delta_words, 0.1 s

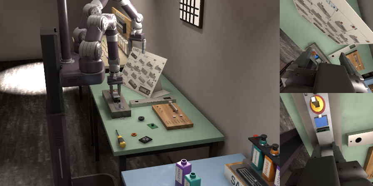R -162 852 2088, 1 100 -4, 97 0 25, 39. L -22 624 2323, -1 100 -1, 88 0 -47, 94. Base. Camera 938, 0 38 93, 100 0 0

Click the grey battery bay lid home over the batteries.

R down 4 near 1 tipnear 1 close 10 L right 0 B500500500
